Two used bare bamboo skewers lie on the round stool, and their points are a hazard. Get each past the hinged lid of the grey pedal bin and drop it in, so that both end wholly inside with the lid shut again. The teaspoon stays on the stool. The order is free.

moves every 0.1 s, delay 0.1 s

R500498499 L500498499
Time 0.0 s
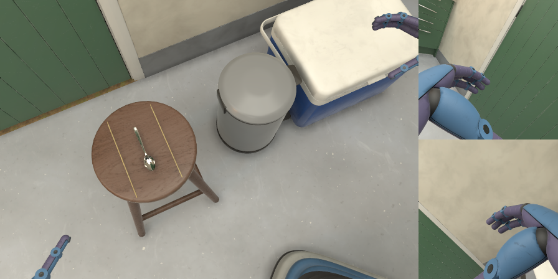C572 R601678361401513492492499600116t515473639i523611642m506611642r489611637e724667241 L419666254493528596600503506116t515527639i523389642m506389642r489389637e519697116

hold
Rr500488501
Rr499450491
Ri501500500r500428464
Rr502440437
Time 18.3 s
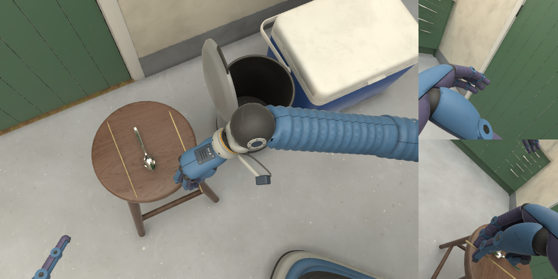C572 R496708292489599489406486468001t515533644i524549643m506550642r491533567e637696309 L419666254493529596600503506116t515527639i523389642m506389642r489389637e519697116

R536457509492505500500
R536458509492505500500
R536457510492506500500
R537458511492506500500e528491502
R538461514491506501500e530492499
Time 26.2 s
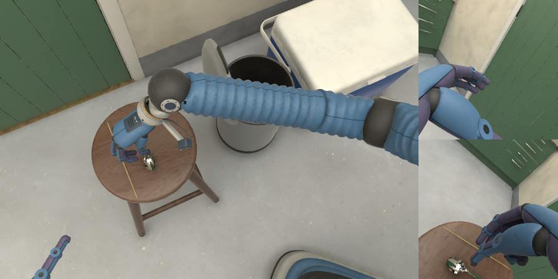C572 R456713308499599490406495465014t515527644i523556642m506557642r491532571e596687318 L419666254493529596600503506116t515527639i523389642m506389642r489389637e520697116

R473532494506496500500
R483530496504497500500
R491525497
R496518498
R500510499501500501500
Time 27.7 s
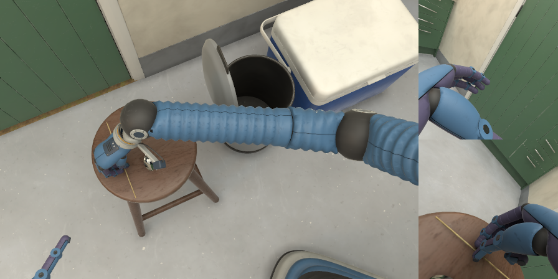C572 R442733305500600500409500458000t515535643i524550642m506549642r491532571e584688312 L419666254493529596600503506116t515527639i523389642m506389642r489389637e520697116

Ri500496501
Rt500501500i500496501m500500499
Rt500504500i500500499m500498499r500500499
Rt500505500r500500496
R502502500i499500499m500497499
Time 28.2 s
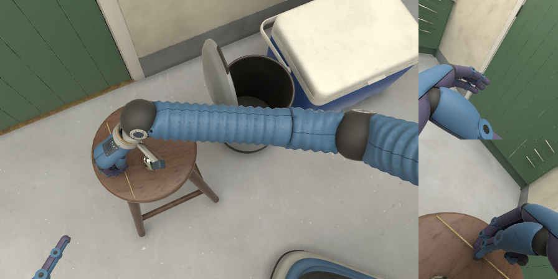C572 R442733305500600500409500458000t515536643i524547642m506547642r491532570e584688312 L419666254493529596600503506116t515527639i523389642m506389642r489389637e520697116

Rr500500496
Rr500501497
R502501498i500499500
R505501492
R508502485
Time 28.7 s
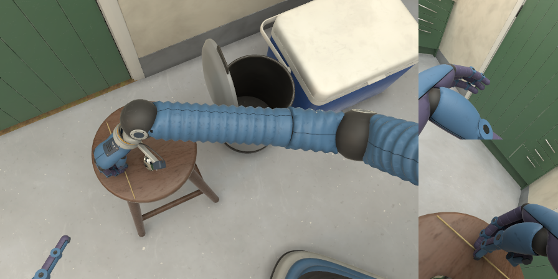C572 R443733305500600501409500458000t514537643i523548642m507547642r491533564e584688312 L419666254493529596600503506116t515527639i523389642m506389642r489389637e520697116

R511502479
R512502475
R513501474
R512502475
R511502478
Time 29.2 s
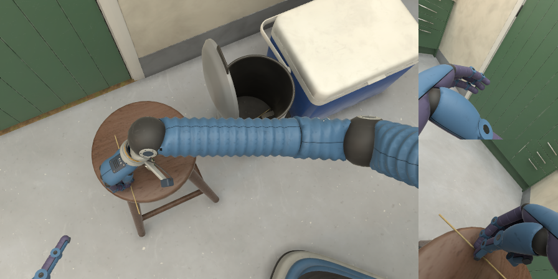C572 R448733294500600501409500458000t514537643i523547642m507547642r491533564e589691309 L419666253493529596600503506116t515527639i523389642m506389642r489389637e520697116

R509502482
R506502489
hold
hold
hold
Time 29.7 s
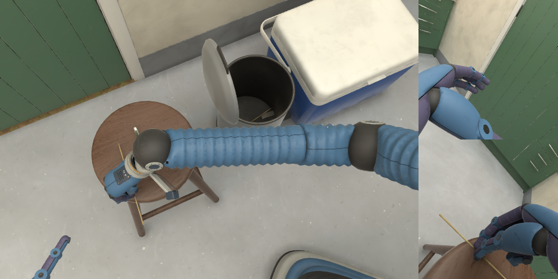C572 R450733288500600501409500458000t514537643i523547642m507547642r491533564e591693307 L419666253493529596600503506116t515527639i523389642m506389642r489389637e520697116

R502501498t501503500m500499500
R502499498t500501500m500499500
R502498497t500499500i500501500m500501500
R503496495
R507495484499502503500t500498501i500501500m500502500
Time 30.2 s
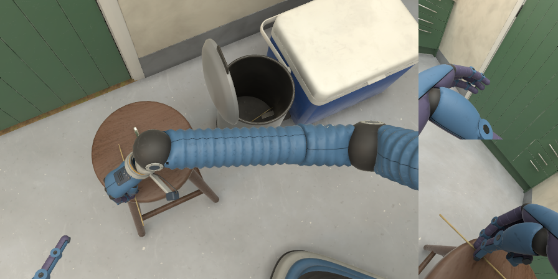C572 R451733287500600501409500458000t514536643i523548642m507548642r491533564e591693307 L419666254493529596600503506116t515527639i523389642m506389642r489389637e520697116

R512495474498504505500t500496501i500503500m500504500r500500502e518514483
R514497468497505506500t500493501i500507501m500507500r500499504
R512499470497505506500t501493500i500507500m500507500r500499504
R508506480t501495500r500499503
R504510492500501502500r500500502
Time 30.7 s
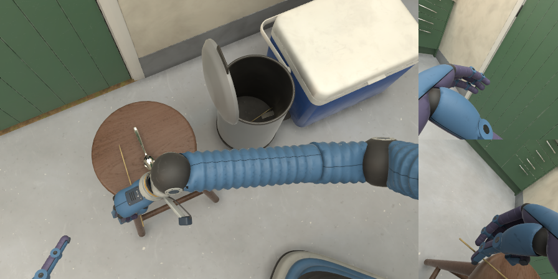C572 R456733274491600497407491465012t515528644i523555642m507556642r491532568e600699300 L419666253493528596600503506116t515527639i523389642m506389642r489389637e519697116

R501507498500500501500
Rr500500501
hold
hold
R499498500t500503500i500498501m500496500
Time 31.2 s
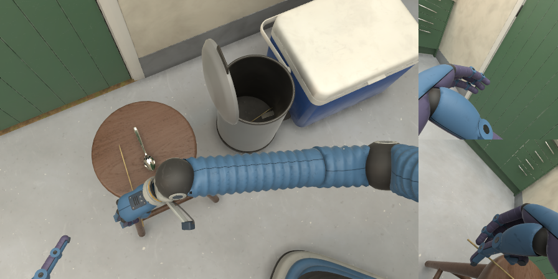C572 R456735273490599497407490465014t515527644i523556642m507557642r491531570e602700298 L419666254493529596600503506116t515527639i523389642m506389642r489389637e519697116

R498498499500501500500t500504500i500496501m500494500
Rt500504499i500495500
Rt500504499i500494499m500494499
Rt500504500i500494500m500494500
Rt500505499i500495500
